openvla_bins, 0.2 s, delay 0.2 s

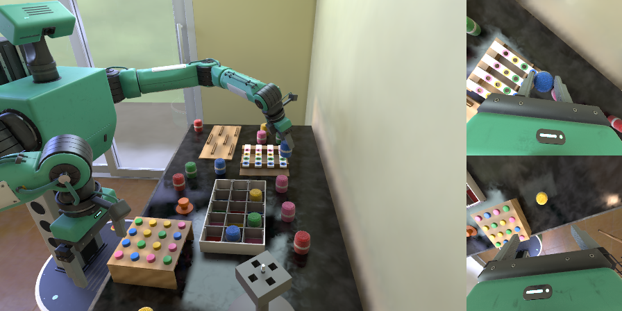R -252 189 566, 3 86 51, -27 50 -82, 110. L 202 -49 1097, 42 69 59, 37 46 -81, 43. Base. Camera 684, -4 -86 -51

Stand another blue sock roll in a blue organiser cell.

128 128 128 128 128 128 255 110 147 101 128 113 119 87 128 128 128
